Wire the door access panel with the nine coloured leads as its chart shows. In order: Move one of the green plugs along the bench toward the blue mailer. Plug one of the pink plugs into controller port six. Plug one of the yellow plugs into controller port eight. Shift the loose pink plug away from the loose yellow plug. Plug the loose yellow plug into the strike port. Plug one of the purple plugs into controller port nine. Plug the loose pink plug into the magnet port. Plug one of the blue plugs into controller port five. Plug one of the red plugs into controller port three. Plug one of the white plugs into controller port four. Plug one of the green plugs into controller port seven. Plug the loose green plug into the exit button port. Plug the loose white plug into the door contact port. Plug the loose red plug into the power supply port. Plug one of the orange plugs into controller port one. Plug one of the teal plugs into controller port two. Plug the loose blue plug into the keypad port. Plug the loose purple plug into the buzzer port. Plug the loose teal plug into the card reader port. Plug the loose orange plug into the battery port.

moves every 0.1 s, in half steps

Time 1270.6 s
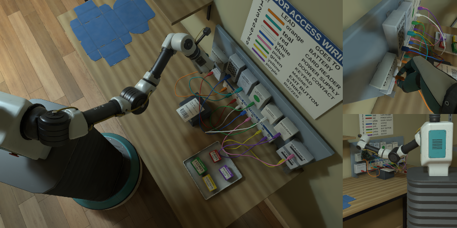C569 R535760411533581548554526420000t509540623i516562627m507545563r490543556l478542551e449739354

hold
R498498494497506503500
R501500491496510506500
R501500491496510506500t505513496
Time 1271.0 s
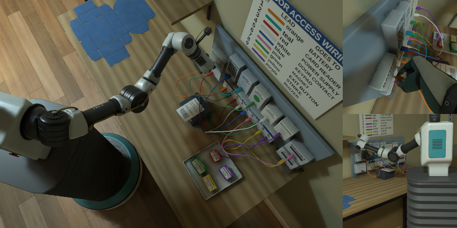C569 R535760410533583546551526418000t509540623i516562627m507545563r490543556l478542551e449737356

R500500494497506503500
R502498499498504501500
R503496501
R506494504500502500500
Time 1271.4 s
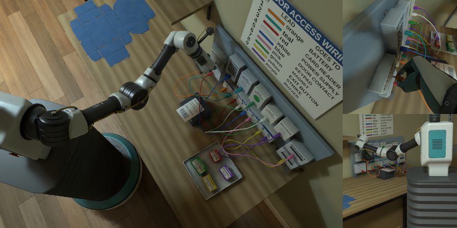C569 R536761410533584544548525416000t509540623i516562627m507545563r490543556l478542551e449735358

R506494504501502502500
R504496505503504503500
R505494507503506503500t505514494i502484495
Rt505518492i503482494
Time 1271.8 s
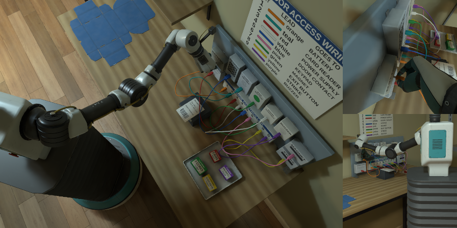C569 R537761410532584543545527415000t508541622i515562627m507545563r490543556l478542551e449731360

Rt505521490i503479493
R500498504t507522490i504476491
Rt508523489i504472489
Rt509524488i505469487
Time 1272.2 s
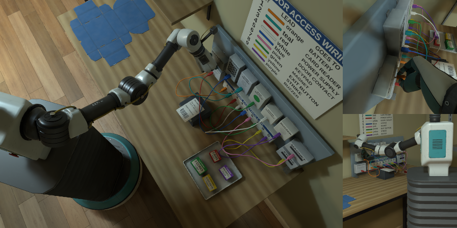C569 R538761410533584543543527414000t506546620i517564627m507545563r490543556l478542551e449730361

Rt509522489
hold
Rt510520490
hold
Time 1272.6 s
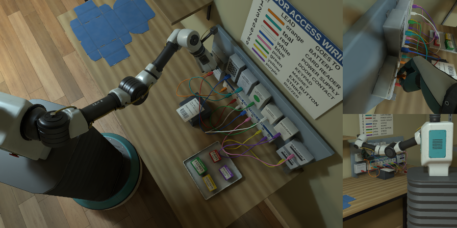C569 R538761410533584543543527414000t505547619i517564627m507545563r490543556l478542551e449730361

hold
hold
hold
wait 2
R491494504
